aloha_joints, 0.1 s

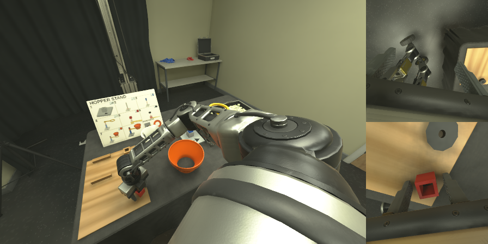R joints 65 34 -105 91 -114 63 58, 402 -147 23, 0 0 -100, 14 -99 0, 57. L joints 93 77 -86 135 96 -95 107, 303 274 306, 0 0 -100, 75 -66 0, 110. Torso joints 470. Base. Camera 92 -69 616, 48 -63 -61, -80 -61 0
[1.624, 1.347, -1.497, 2.361, 1.667, -1.650, 1.874, 1.00, 1.138, 0.585, -1.837, 1.592, -1.992, 1.098, 1.017, 0.52, 0.470, 0.000, 0.000, 0.000]

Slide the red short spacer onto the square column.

[1.624, 1.346, -1.497, 2.361, 1.667, -1.650, 1.874, 1.00, 1.138, 0.585, -1.837, 1.592, -1.992, 1.098, 1.017, 0.15, 0.470, 0.000, 0.000, 0.000]
